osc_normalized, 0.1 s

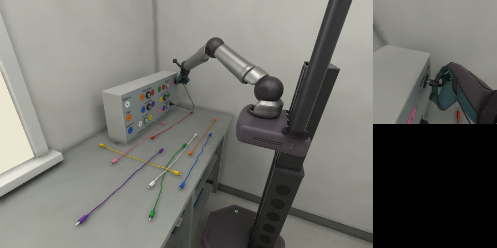R 712 -466 1057, 54 -3 -84, -6 -100 0, 1, tips 17 36 105, 18 58 107, 6 45 63, -10 43 55, -22 42 50. Base. Camera 73 862 1455, 34 -82 -45, -91 -40 4

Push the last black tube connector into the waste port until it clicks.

[0.013, 0.007, 0.010, 0.000, 0.000, 0.000, 1.00, 0.000, 0.000, 0.000, 0.000, 0.000, 0.000, 0.000, 0.000, 0.000, 0.000, 0.000, 0.000, 0.000, 0.000, 0.000, -0.001, 0.000, -0.001]
